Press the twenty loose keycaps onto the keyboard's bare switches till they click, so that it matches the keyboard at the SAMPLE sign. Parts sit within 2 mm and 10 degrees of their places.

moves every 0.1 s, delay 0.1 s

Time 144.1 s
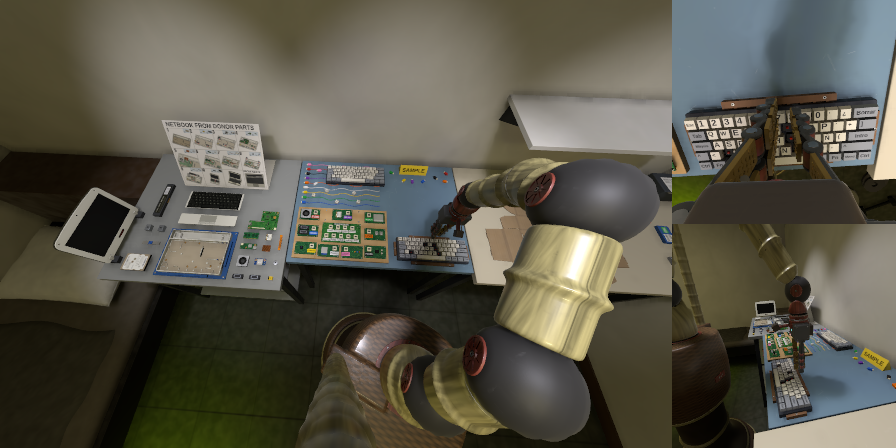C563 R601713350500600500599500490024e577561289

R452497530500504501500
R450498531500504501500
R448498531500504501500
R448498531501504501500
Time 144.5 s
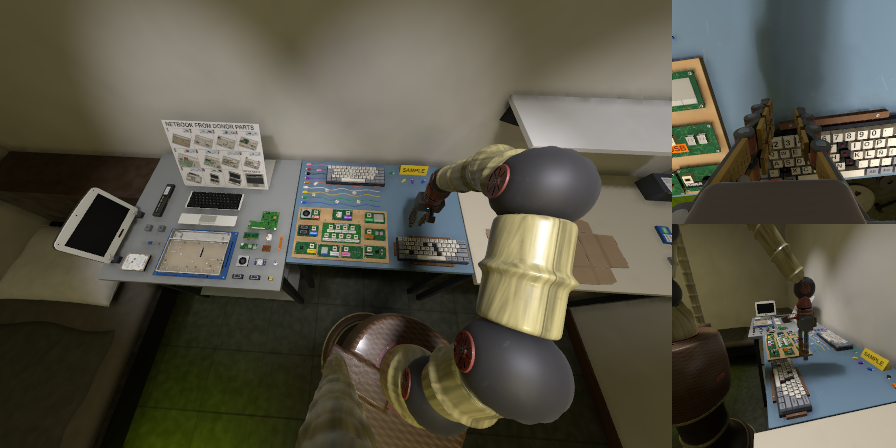C563 R580712363500600499599500484026e566563296

R448498531501504501500
R449498531501504501500
R449498531501503501500
R449498531501503501500
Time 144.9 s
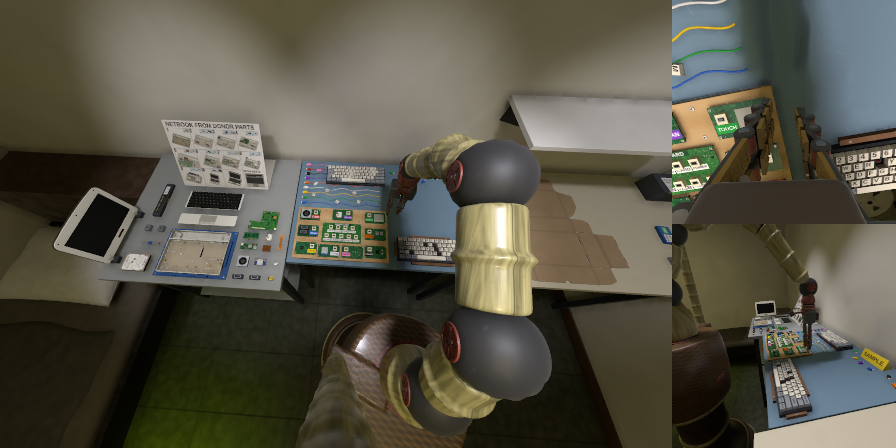C563 R558712377500600500598500478026e555568303

R451498530501504501500
R455499527500504501500
R459500525500504501500
R466504521501503501500
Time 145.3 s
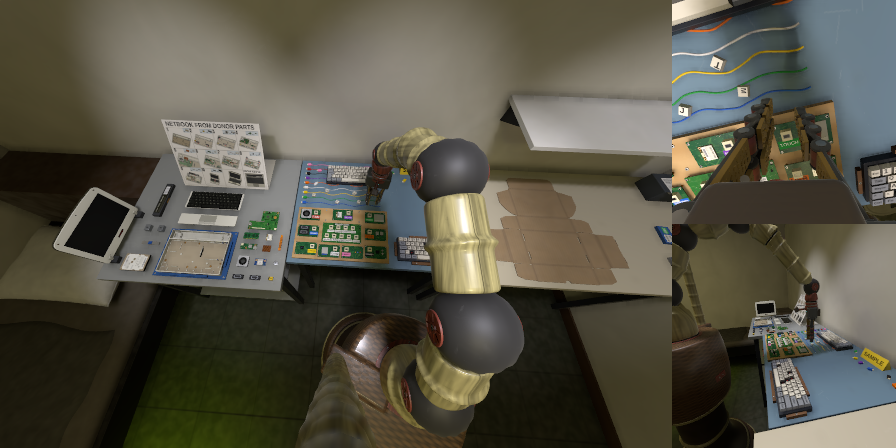C564 R538712389500600499596499473026e545574309

R474508516501503501500
R483512509501503501500
R490514506
R495512502501501500500
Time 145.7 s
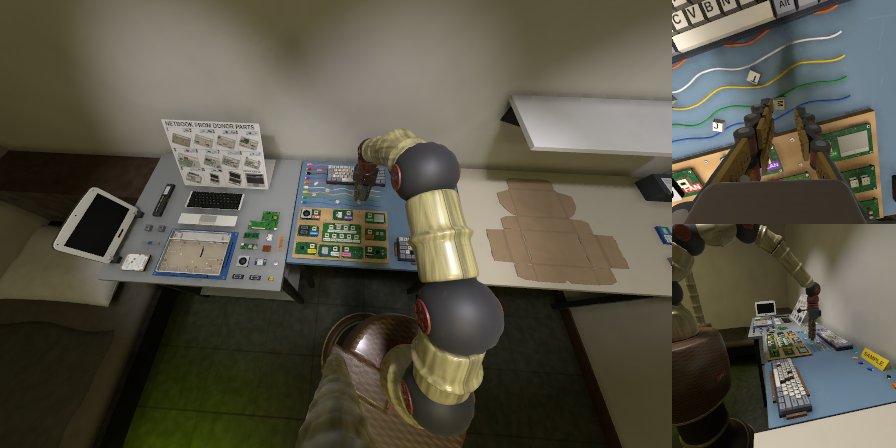C564 R530718395500600500595500469026e541581314

R498508500501501500500
R500503499
hold
hold
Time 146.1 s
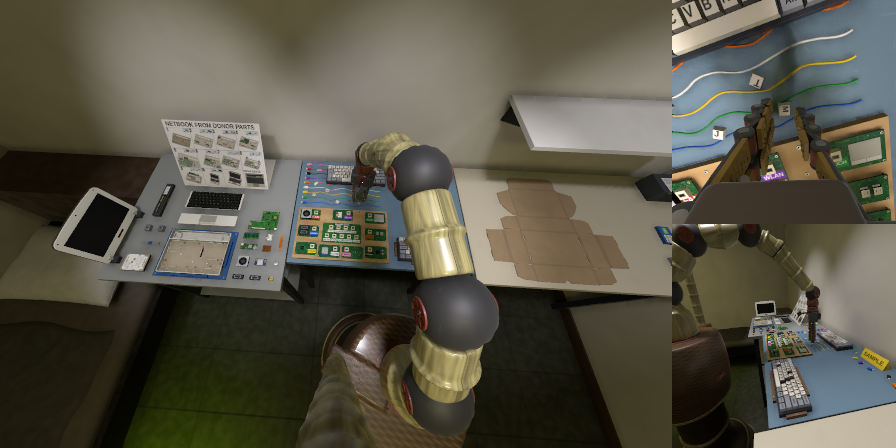C564 R529721395500600500595500468026e540582315

hold
R500502498
R500505498
R500507498
R501507499500500500485
